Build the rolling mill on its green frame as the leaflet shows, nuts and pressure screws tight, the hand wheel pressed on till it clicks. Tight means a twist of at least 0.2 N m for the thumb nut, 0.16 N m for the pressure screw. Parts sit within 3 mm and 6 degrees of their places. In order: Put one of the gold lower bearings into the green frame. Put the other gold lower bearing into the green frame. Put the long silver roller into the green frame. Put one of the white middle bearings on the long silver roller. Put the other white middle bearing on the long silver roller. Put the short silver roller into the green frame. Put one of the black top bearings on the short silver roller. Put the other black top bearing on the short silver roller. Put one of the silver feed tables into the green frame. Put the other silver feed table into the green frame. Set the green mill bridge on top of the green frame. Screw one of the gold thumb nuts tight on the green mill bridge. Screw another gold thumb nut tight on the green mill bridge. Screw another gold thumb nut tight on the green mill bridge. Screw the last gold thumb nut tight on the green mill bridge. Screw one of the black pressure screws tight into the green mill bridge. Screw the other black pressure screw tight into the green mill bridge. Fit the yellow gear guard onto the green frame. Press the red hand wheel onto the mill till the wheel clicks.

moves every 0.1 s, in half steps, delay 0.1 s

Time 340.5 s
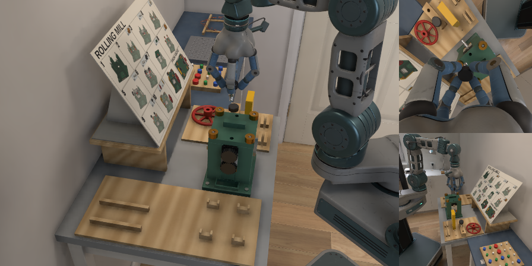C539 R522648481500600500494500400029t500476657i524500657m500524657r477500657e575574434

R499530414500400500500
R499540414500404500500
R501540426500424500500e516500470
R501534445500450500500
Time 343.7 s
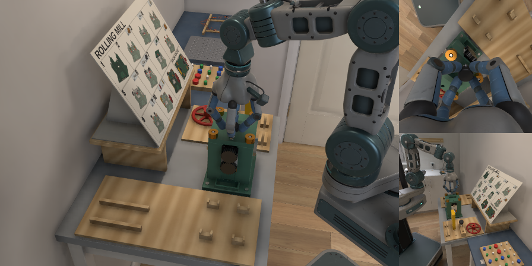C539 R522663457499600501405499531029t500476657i524500658m500524657r477500657e579574419

R501500503500622500500i487499494m499486494r510499496
R501500503500622500500i487499494m499487494r510499496
R502500501500622500500i487499494m499487494r510499496
R502500501500622500500i487499494m499487494r510499496
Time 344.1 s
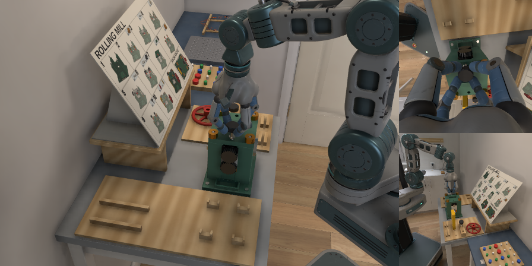C539 R522663457500600501465499593029t500476657i524500657m500524657r476500657e578574418

R502500501500624500500i487499495m499486494r510499496
R502498501500624500500i487499494m499487494r510499496e493504490
R502498501500622500500i487499494m499487494r510499496
R500500500500622500500i487499494m499487494r510499496
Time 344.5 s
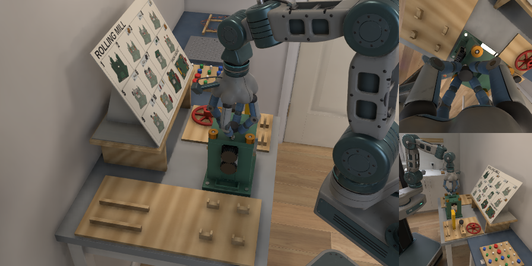C539 R522663457501600500551499586029t500476657i524500657m500524657r476500657e577575417

R500500500500622500500i487499494m499487494r510499496
R500498500500622500500t500506498i490499496m499490496r508499497
R500498500502622501500t500502499i497500499m500497499r503500499
R500498500500606500500t500499500i501500500m500501500r499500500
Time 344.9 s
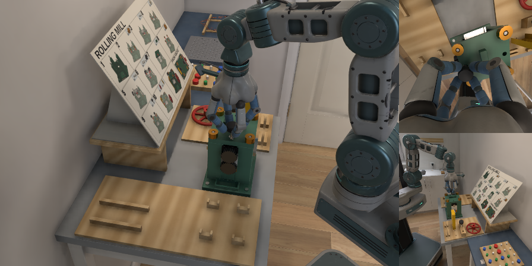C539 R522663457501600499599499514029t500476657i524500657m500524658r476500658e577575417

R500500500500524500500t500497500i503500500m500503500r497500500
R500500500500432500500t500497500i503500500m500503500r497500500
R501500498500386500500
R502500501500378500500r498500500
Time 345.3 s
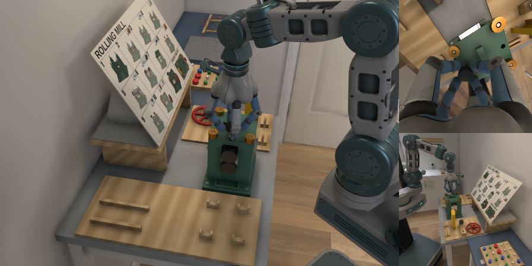C539 R522663457501600500599499516035t500473657i527500658m500527658r473500658e577575417

R502500501500378500500
R502500501500378500500e502502495
R502500501500378500500t500499500
R502500501500378500500
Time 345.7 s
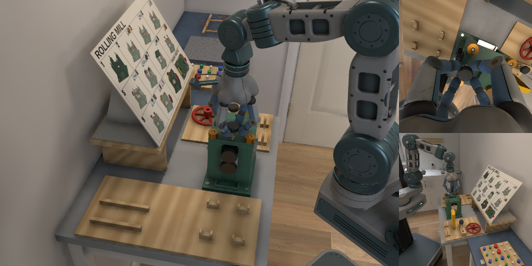C539 R522663457501600501549499587037t500472657i528500658m500528658r472500658e577575417

R501500503500378500500
R499500502500378500500
R500500500500378500500
R499498502500378500500
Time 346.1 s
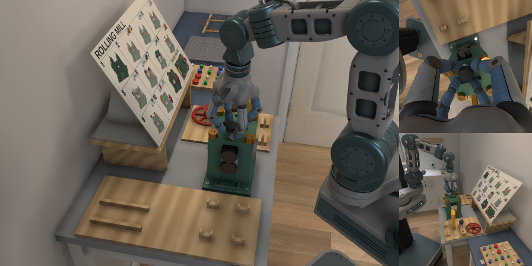C539 R522663457500600501463499593038t500471657i528500658m500528658r472500658e578574417

R499500502500378500500
R499500502500378500500
R500500500500378500500e498500504
R498500499500378500500
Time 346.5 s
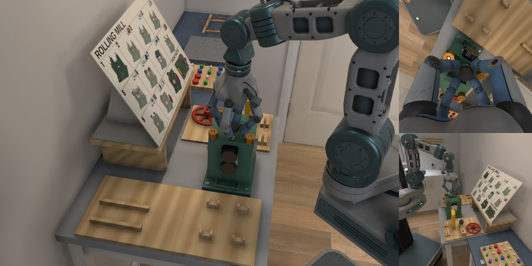C539 R522663458499600500404499529038t500471657i528500658m500528658r472500658e579574418

R498500499500378500500
R499500502500378500500
R500500500500378500500
R501500498502378501500
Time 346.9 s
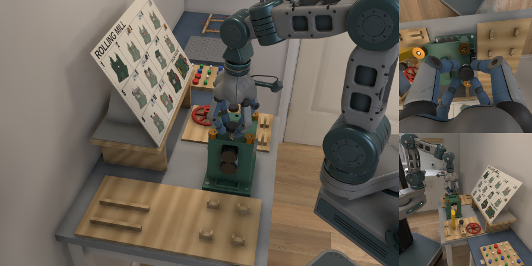C539 R522663458499600499412498453038t500471657i528500658m500528658r472500658e579574420

R498498499502378501500e500500504
R500500500500378500500
R501500498501378498500
R500500500500378500500t500505500i494500500m500494500r506500500
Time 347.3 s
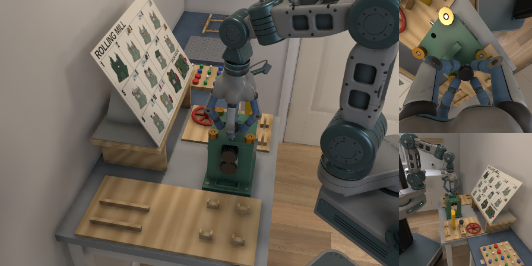C539 R522663457499600499493499400038t500471657i528500658m500528658r472500658e580574422

R500500500500378500500
R501500498500386500500t500505500i494500500m500494500r506500500e504500506
R500500500500428500500t500501500i500500499m500499499
R500500500500472500500t500503498i493500497m500493497r506500497
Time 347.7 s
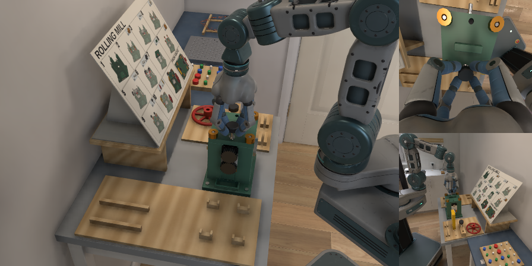C539 R522663457501600499569499428031t500475658i526500659m500525659r476500658e581573424

Rt500506497i488500495m500488495r510500495
Rt500507496i486500494m500487494r511500494
Rt500505498i489500496m500490496r509500496
R500498500500528500500
R499498502500574500500
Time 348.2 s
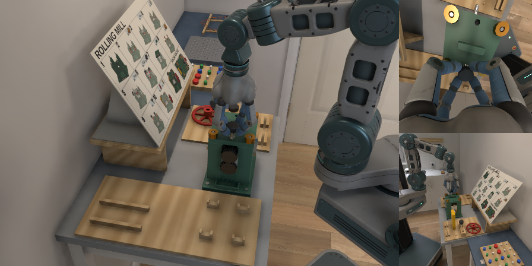C539 R522663457501600499573499432029t500476657i525500658m500524658r477500657e581574424

R499498502500610500500t500506498i489500495m500490495r510500496
R499498502500622500500i488500495m500488495r511500496
R499498502502622501500t500507497i486500494m500487494r512500495
R499498502502622501500m500486494r513500494
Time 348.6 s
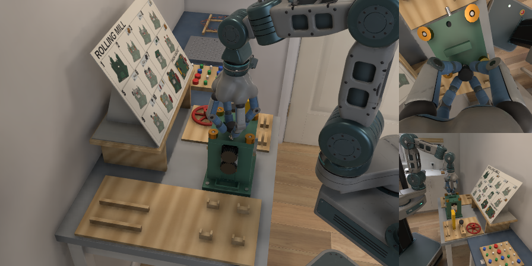C539 R522663457500600498513498401029t500476657i525500658m500524658r477500658e580574423

R499498502500622500500
R499498502500622500500e493502486
R499498502500622500500
R502498501500622500500
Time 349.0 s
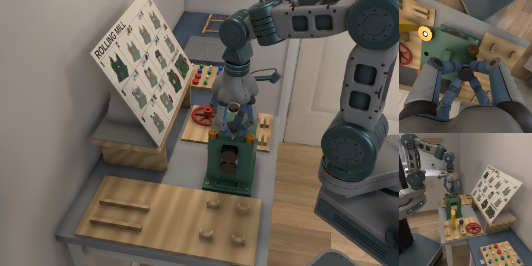C539 R522663457499600499431499428029t500476657i525500658m500524658r477500657e579574420

R501498503500622500500
R502498501500624500500
R502498501500622500500
R502498501500622500500
